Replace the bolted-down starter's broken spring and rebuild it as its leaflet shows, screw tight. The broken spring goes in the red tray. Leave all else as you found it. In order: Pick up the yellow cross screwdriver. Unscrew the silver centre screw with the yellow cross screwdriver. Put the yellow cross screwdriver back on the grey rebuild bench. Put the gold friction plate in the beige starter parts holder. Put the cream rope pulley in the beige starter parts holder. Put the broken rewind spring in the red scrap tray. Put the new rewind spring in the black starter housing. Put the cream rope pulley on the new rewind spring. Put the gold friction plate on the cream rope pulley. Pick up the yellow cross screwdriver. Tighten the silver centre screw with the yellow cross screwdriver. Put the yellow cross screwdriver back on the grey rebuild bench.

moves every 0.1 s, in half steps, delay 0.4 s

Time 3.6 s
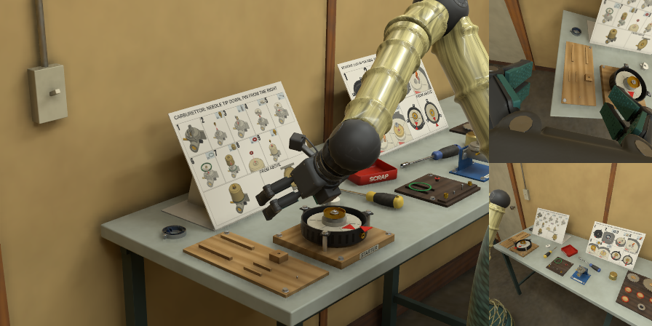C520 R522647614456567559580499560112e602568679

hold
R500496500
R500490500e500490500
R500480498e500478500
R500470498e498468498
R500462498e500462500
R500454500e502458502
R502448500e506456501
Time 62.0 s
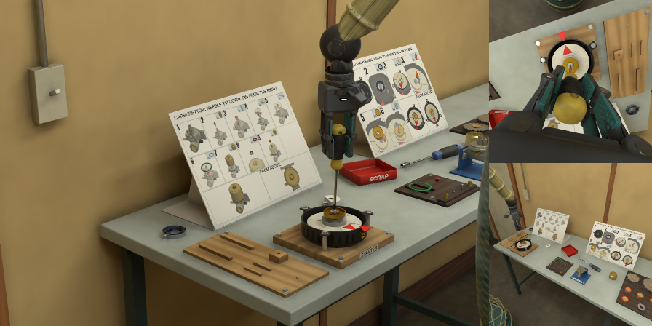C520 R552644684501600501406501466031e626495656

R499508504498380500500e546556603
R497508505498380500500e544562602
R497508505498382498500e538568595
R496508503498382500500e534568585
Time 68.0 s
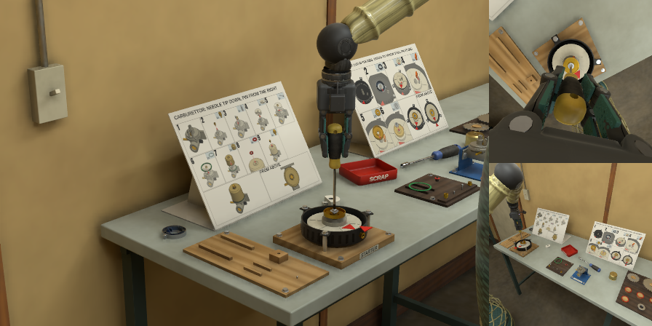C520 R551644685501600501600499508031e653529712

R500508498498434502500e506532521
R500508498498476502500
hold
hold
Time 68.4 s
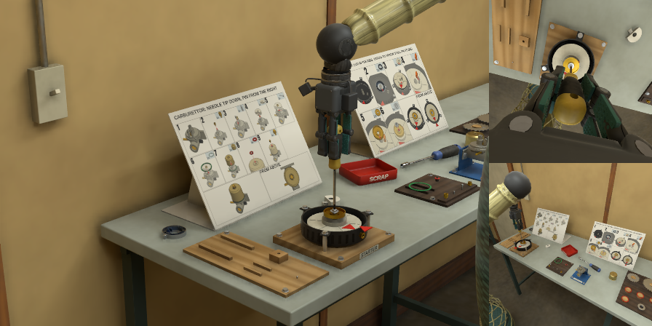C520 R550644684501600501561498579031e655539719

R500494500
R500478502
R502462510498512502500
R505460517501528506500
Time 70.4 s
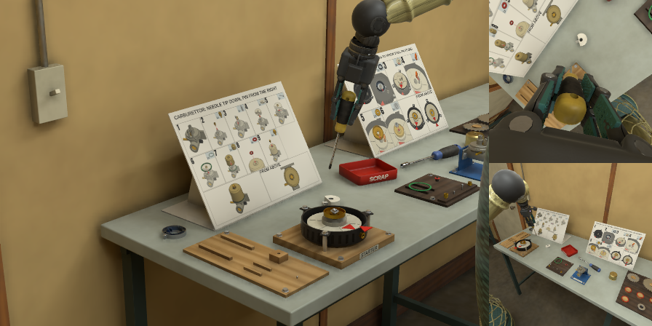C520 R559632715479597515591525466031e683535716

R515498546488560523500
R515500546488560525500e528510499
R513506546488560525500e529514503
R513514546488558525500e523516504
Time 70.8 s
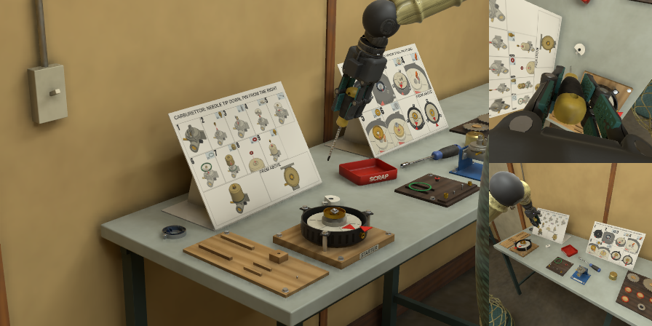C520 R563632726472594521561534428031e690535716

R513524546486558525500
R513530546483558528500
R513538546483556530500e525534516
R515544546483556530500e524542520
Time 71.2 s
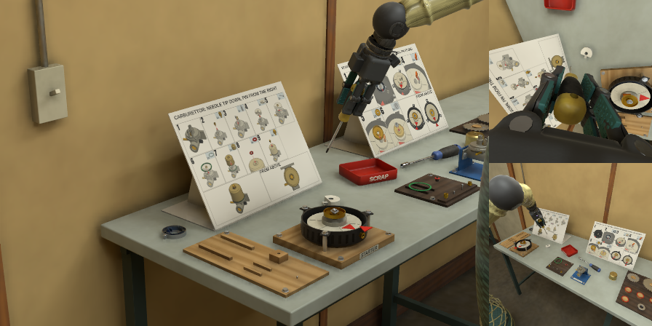C520 R566634736466590526517533407031e697537715

R515548546483556530500e523546522
R514552544483552530500
R510568533488540523500
R506588519492526514500
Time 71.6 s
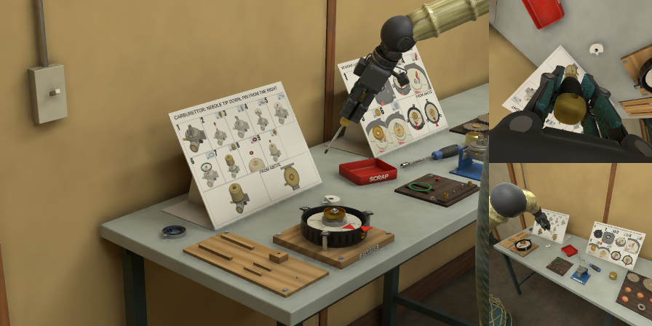C520 R569641746460586531471520407031e701543717

R503594507497512507500e485554529
R506588497e491552526
R517564483500500500500
R529544472498500498500
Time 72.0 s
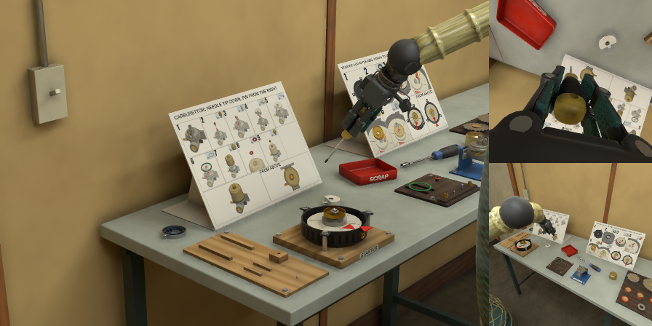C520 R571655755456582536439502421031e705553722

R544540461492500491500
R553548455487500484500
R551560456484500481500
R543566459484500479500
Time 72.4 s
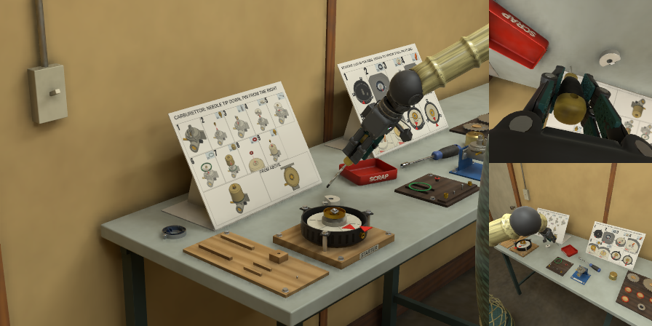C520 R574672754456582537436500423031e703563728

R533564469484500481500e467494508
R525556479486500482500e467500510
R516544487490500488500e467500508
R508534490492500491515e473498507
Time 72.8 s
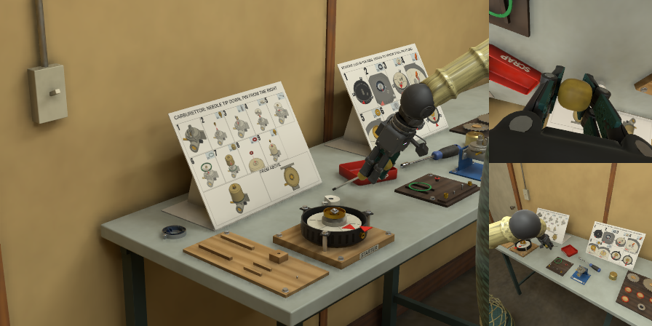C520 R585683745465589529436500423031e706565727

R505518493495500495514
R502504498
hold
hold
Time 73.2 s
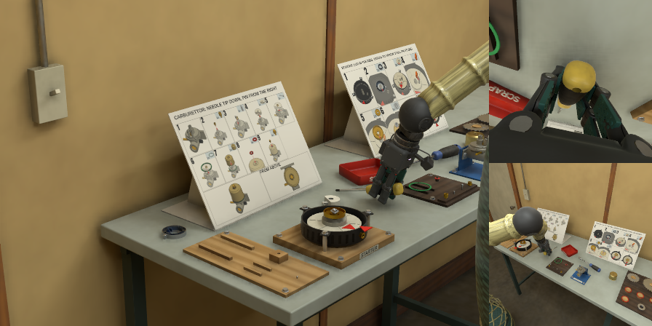C520 R590694741475594521436500423031e699565729

hold
hold
hold
R507470493
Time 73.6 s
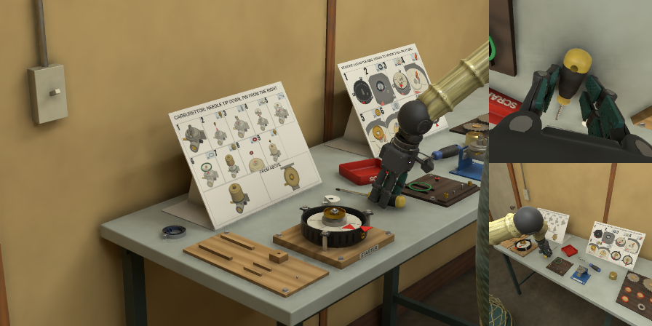C520 R590696740476595520436500423045e697565730

R514438487
R517410483e555466469
R515400481502496498505e554464465
R502418477505482493500e523460473
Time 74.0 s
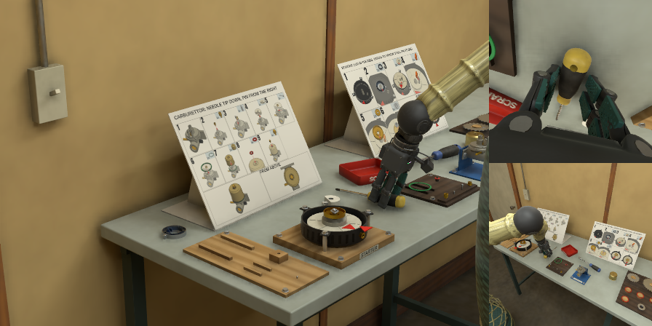C520 R590695740476595520436500423045e697565730

R489448474510466488510e486456482
R476472468515452485500e457454490
R473488462519444482506e442456495
R470492461519442482500e436456494
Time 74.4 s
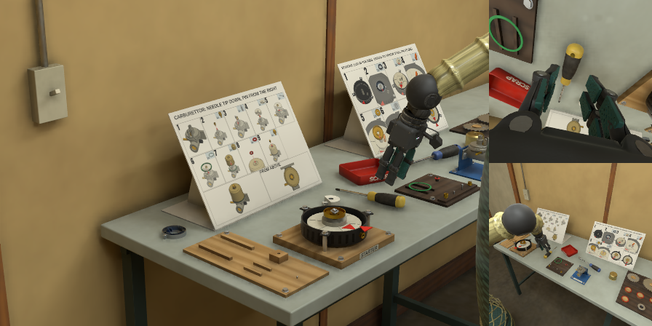C520 R593676737476595520438501422050e708558724

R470492461517442483504e437458492
R468494461517440483500e440466493
R468494461515438485500
R470498459513438485500
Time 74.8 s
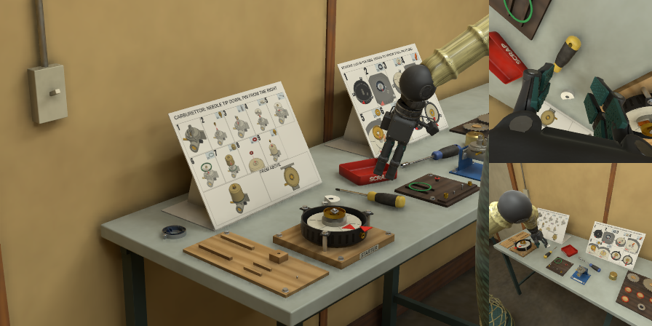C520 R589671730479595523471516406062e701549721

R468498459513438485500
R468498461512438486500e451476489
R468498461512438488500e456482492
R470498461512438488500e453480490
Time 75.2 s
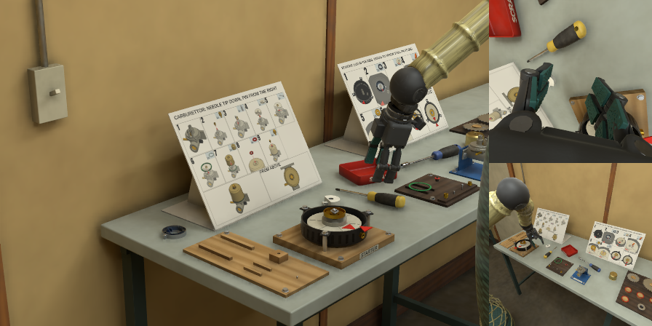C520 R582670722480595525518529406066e688541719

R470498459512438488500e451478487
R468500459512438488500e452480483
R468498459512438488500e450478481
R470498461512438488500e450478481
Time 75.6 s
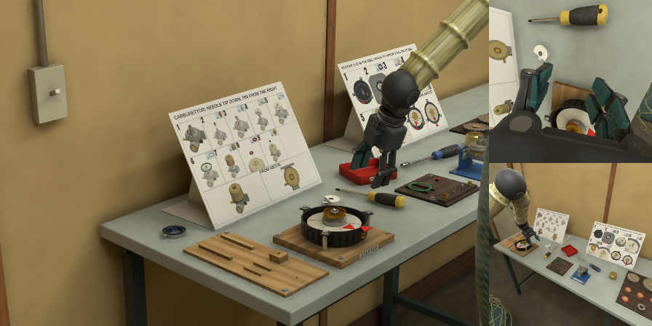C520 R575670713478594524562533428066e676535717

R470498461512438488500e452478481
R468498459514438487500e449480479
R468496459514440487500e448480475
R470496461514440487500e446478472
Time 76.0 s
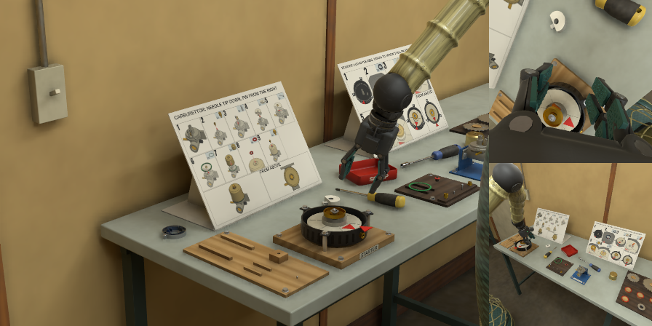C520 R568670705477595522590530468066e665530713

R470498461513438485500e445478470
R470498461515438485500e445480468
R471498463515442485500e447482467
R473496466514448487500e454484472
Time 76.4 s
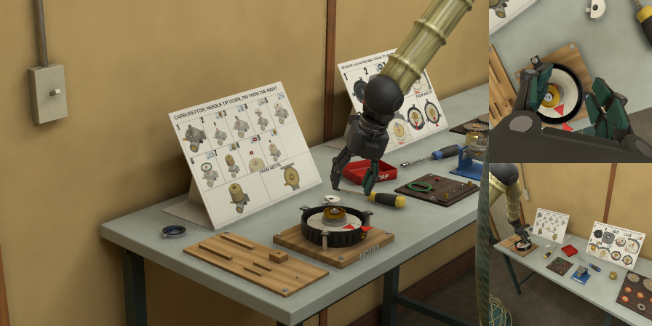C520 R562669696476595521597521514066e653525708

R478498470510456490500e461490477
R486508480507470493500e469498488
R492516489503482495500e475506497
Re488506502
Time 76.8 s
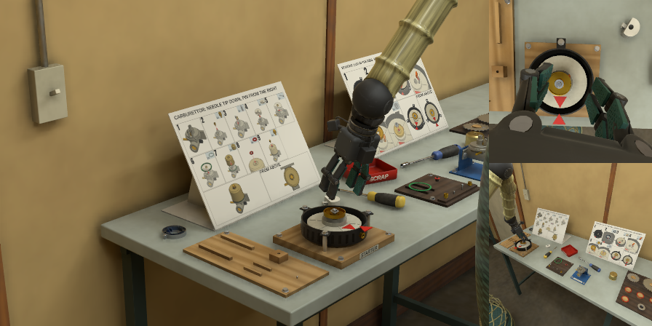C520 R555669688477595521582507557066e641520701

R500504498
hold
hold
R500514500
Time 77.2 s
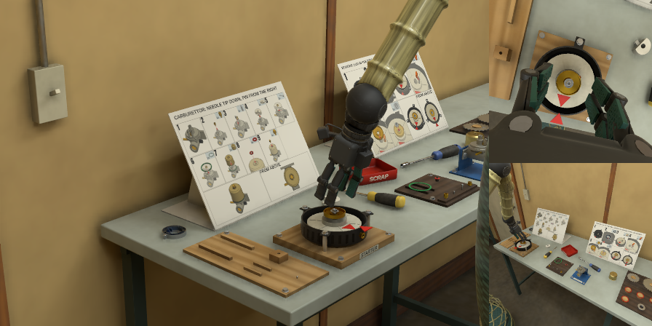C520 R552671684478595521569500573066e634519698

R502530498502502500500
R500534498
R500528498500500500500e484522513
R500524500e491522516
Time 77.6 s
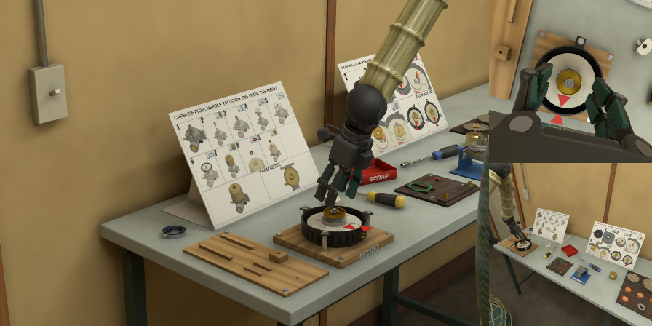C520 R552671684478595521569500573066e633520698

R502520500
R500512500
R500504498
hold
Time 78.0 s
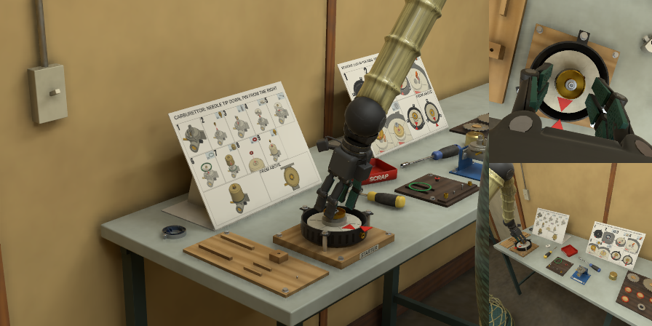C520 R553678684478595521569500572066e628523700

R500500500500500500460
R500500500500500500460
R500500500500500500460
R500498498500500500490
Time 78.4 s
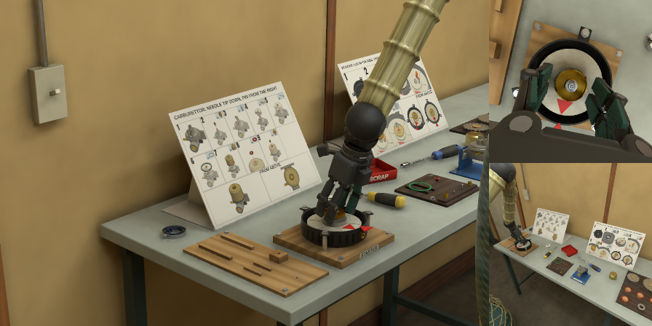C520 R553680684478595521569500572066e627526701

R500498498500500500490
R500500500500500500490
hold
hold
hold
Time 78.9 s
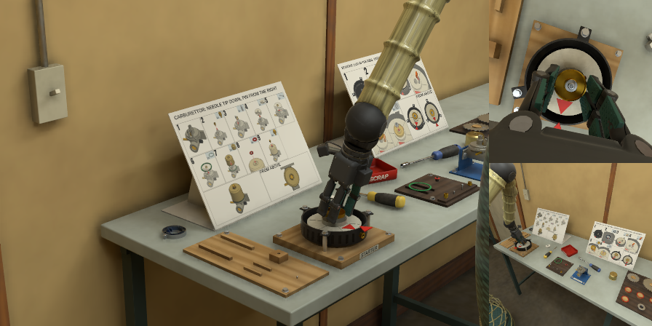C520 R553680684478595521569500572047e627526701

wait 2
R500480498
R495462495
R478454480e503470471
R458460461e480478467
R437474445e450488463
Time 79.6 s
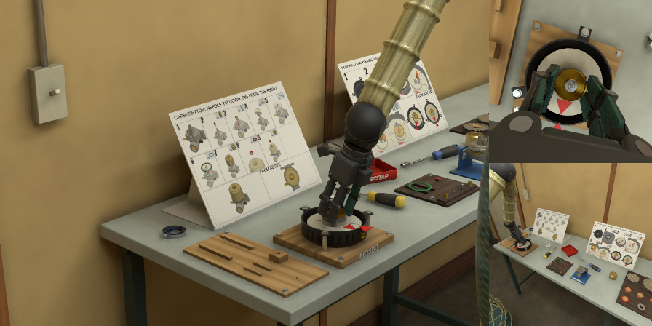C520 R553680684478595521569500572047e627526701

R425486435e431498460
R422494431e425504459
R424496431e427508459
R424500431e429514460
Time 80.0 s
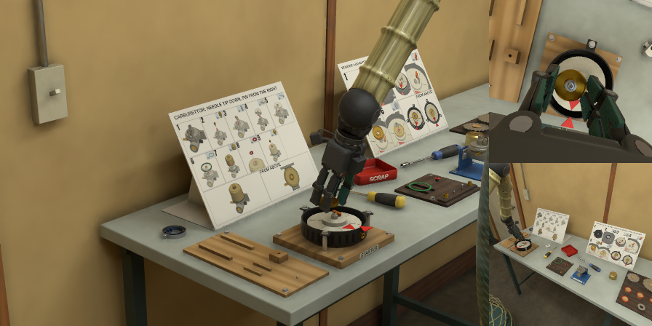C520 R546671678478595521569500572047e627520696

R424504431e429518458
R422506431e429520458
R425512435e429524458
R437532445e428532463
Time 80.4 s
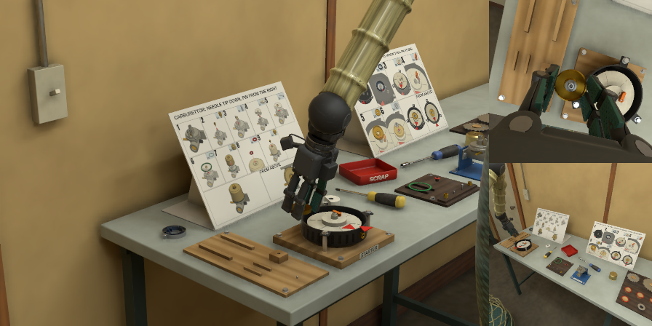C520 R530670664479595521569499572047e611520686

R453554456e429540467
R473570477e439542477
R491572494e450542485
R502560502e466534492
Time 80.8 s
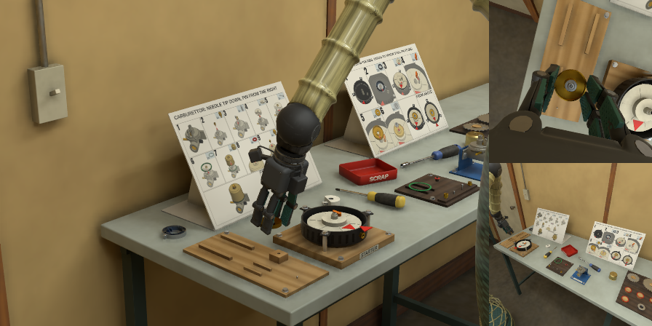C520 R513672649479595521569499572047e596525677

R504546501e475526495
R502532502e481518497
R500524500500500500515e486514499
Re494508499
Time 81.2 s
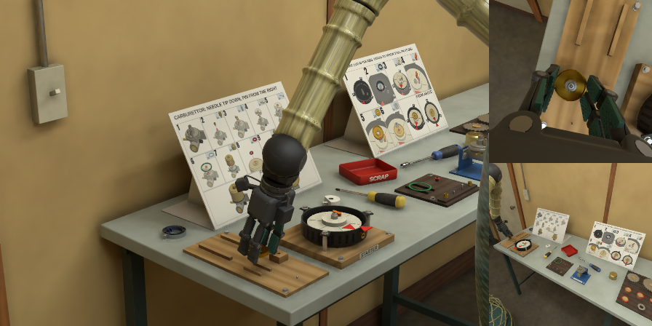C520 R508687645478595521569500572047e582534672

R500502500
hold
hold
hold
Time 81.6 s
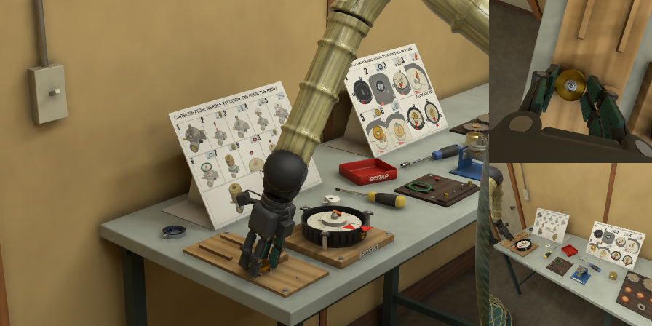C520 R508694645478595521569500572050e577538671

R500470500
R504440501e538462507
R519422515498500502503e561450523
R537426532497500505506e578450538
R554442551493498505500
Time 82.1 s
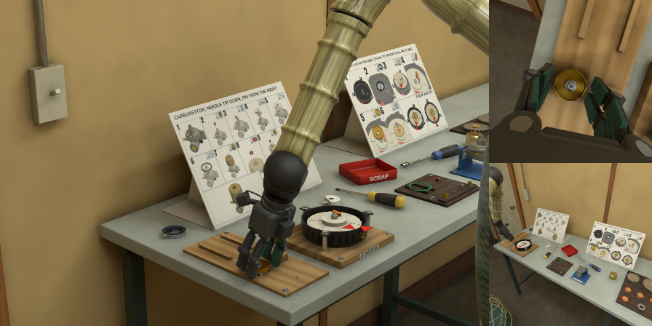C520 R508694645478595521569500572062e577539671

R569462564491498506503
R575474571491498504500e601480570
R575480571489498498500e602492576
R577488571490500490500e600506579
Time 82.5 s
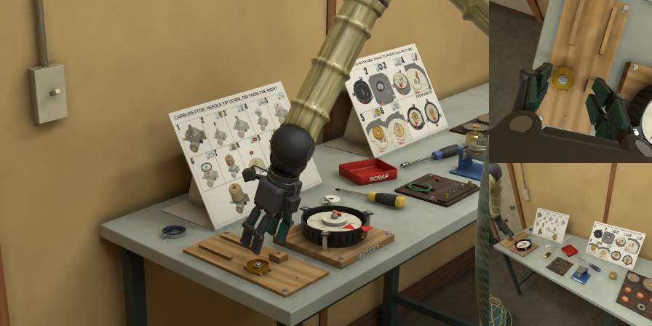C520 R512679649476595520569502572068e589529675

R579496573489500484500e596520579
R579504571489500476500e589536581
R576510569488500470500e576548577
R566526561488502470500e550550562
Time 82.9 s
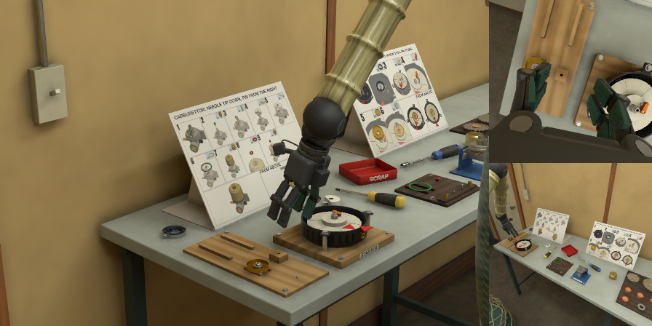C520 R528672663473596513568509573071e611524690

R552538547491502475500e522546543
R527544525497500484500
R508542509
R500536500
